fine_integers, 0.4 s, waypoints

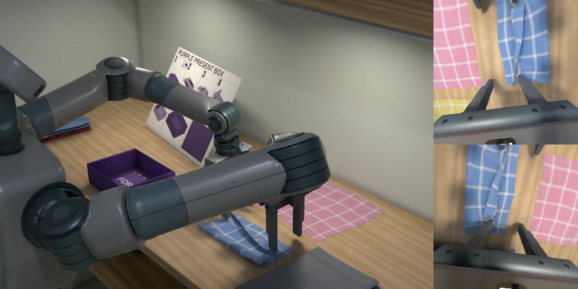R 639 -200 827, 9 9 -99, 100 0 9, 71. L 645 -4 826, 8 -8 -99, -100 0 -9, 71. Base. Camera -381 -1306 1754, 54 73 -41, 79 -61 -3
63880,-20031,82715,-22147,-22187,-1971,7063,64483,-373,82625,-22115,22218,-1871,7081,0,0,0

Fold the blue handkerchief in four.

64163,-20004,82791,-22147,-22203,-1904,7063,64657,-344,82746,-22165,22247,-1873,7081,-7,-20,-2
